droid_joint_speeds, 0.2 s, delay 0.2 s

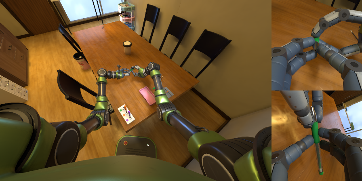R joints -14 33 72 35 -88 -25, 730 94 123, 53 80 -28, 47 -1 88, 5, tips 0 -12 145, 12 10 146, -12 10 146. L joints 11 21 83 81 -94 33, 701 125 129, 71 -61 -35, -60 -79 15, 0, tips 0 8 145, 12 -12 147, -12 -6 146. Torso joints 519. Base. Camera 105 7 741, 54 5 -84, 9 -100 0

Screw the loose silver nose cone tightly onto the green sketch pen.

[0.00, 0.00, 0.00, 0.00, 0.00, 0.00, 1.00, 0.000, 0.000, 0.000, 0.000, 0.000, 0.000, 0.000, 0.000, 0.000, -0.15, 0.00, 0.33, -1.28, -0.09, -1.49, 1.00, 0.000, 0.000, 0.000, 0.000, 0.000, 0.000, 0.000, 0.000, 0.000, 0.000, 0.000, 0.000, 0.00]
